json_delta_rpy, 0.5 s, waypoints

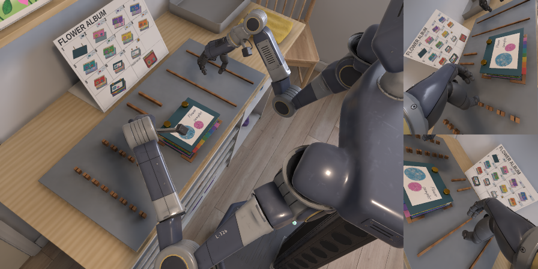R 511 -203 148, 1 0 -100, 85 53 1, 40, tips 15 19 124, 24 75 125, 6 75 125, -10 40 66, -22 39 60. L 517 165 139, 0 0 -100, -65 76 0, 41, tips 15 -19 124, 24 -75 126, 7 -75 125, -10 -40 66, -22 -39 60. Base. Camera 161 547 941, 24 -51 -83, -85 -53 7

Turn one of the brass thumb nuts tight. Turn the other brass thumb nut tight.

{"right": {"position": {"x": -0.5, "y": -4.5, "z": 0.7}, "rotation": {"roll": 0.0, "pitch": 0.1, "yaw": 1.6}, "thumb": {"thumb_x": -0.2, "thumb_y": 0.2, "thumb_z": -0.5}, "index": {"index_x": 0.0, "index_y": 0.6, "index_z": -0.2}, "middle": {"middle_x": 0.0, "middle_y": 0.1, "middle_z": 0.0}, "ring": {"ring_x": -0.1, "ring_y": 0.2, "ring_z": -0.3}, "little": {"little_x": 0.2, "little_y": 0.0, "little_z": 0.1}}, "left": {"position": {"x": -5.9, "y": 29.2, "z": 7.6}, "rotation": {"roll": 0.2, "pitch": 0.0, "yaw": 14.3}, "grip": 0.43, "thumb": {"thumb_x": 0.1, "thumb_y": 0.4, "thumb_z": 0.2}, "index": {"index_x": 0.0, "index_y": -0.1, "index_z": 0.0}, "middle": {"middle_x": 0.0, "middle_y": 0.1, "middle_z": 0.0}, "ring": {"ring_x": 0.0, "ring_y": -0.5, "ring_z": -0.5}, "little": {"little_x": 0.2, "little_y": 0.0, "little_z": 0.1}}}
